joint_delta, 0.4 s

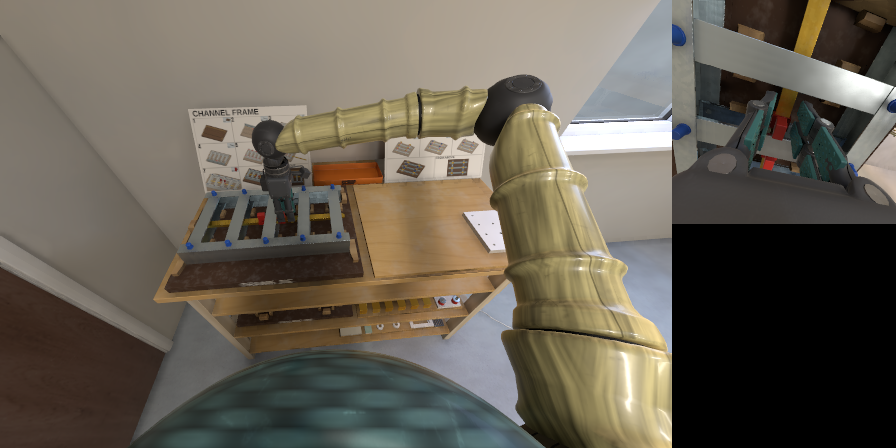R joints 108 14 77 103 105 78 -10, 640 154 81, 0 1 -100, -100 -9 0, 30. Torso joints 552. Base. Head 0 46. Camera 131 0 552, 70 0 -72, 0 -100 0

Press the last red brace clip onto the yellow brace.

R531543517525528525483515 B500500500
